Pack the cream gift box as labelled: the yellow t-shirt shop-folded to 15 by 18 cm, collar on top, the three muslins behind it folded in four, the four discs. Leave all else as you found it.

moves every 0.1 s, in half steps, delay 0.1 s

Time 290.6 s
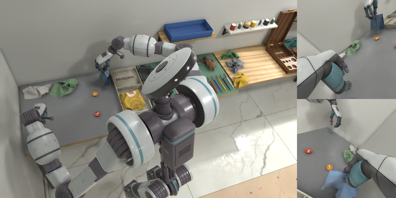C552 R456844578499600500405499469000t521547653i531563655m505561653e586771556 L372847474497600508520509402030t521467653i530417654m506417655e433839357

R535520515
R537518517
R537518515
R539514515
R539512515
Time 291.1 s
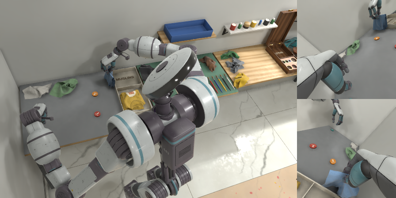C552 R465849581499600500405499469000t521547653i531563655m505561653e592773555 L372847474497600508520509402030t521467653i530417654m506417655e433838357

R541512513
R541514511
R541514513
R537516513e528500498
R537518515500500502500e530502496
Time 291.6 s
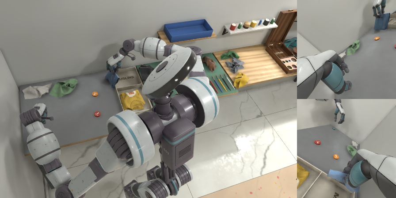C552 R476853585499600500405499469000t521547653i531563655m505561653e600774554 L372847474497600508520509402030t521467653i530417654m506417655e433838357

R537522513498500506500e531510492
R535522513497500508500
R537526513497500508500
R535528513498500506500
R535526513498500506500
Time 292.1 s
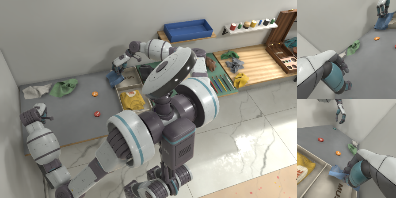C552 R484858588494600498405494469000t521547653i531563655m505561653e608777551 L372847474497600508520509402030t521467653i530417654m506417655e433838357

R535526513498500506500
R537528513497500508500
R535526513497500510500
R537526513497500510500
R537528513497500510500e525516488
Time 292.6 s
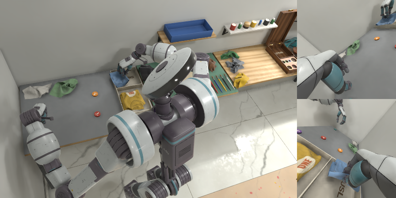C552 R494865591487599496406486469000t521547653i531563655m505561653e614783548 L372847474497600508520509402030t521467653i530417654m506417655e433838357

R537526513497502510500
R535526511497500510500
R535526511497500510500
R535526511497500510500
R529524508497500508500
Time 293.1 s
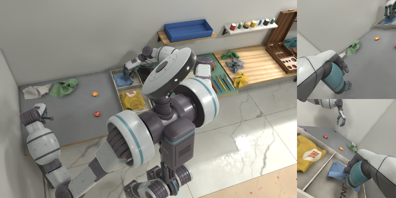C552 R502871593478597493408477470000t521547653i531563655m505561653e619788544 L372847474497600508520509402030t521467653i530417654m506417655e433839357

R522516508498500506500
R510508505
R504504502
hold
hold
